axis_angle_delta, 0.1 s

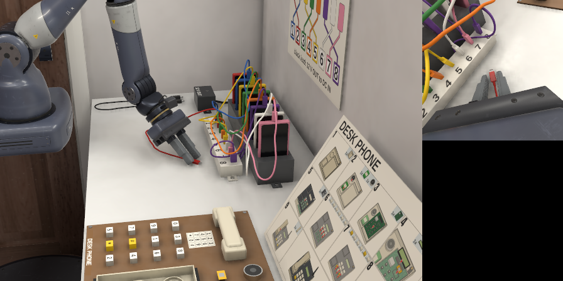R 481 -144 816, 54 -46 -70, -66 -75 -1, 21. Base. Camera 312 -1496 1535, 14 88 -44, 99 -17 -1

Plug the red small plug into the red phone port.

position: -0.1 0.0 -0.1; gripper: 0.0
base: 0.0 0.0 0.0
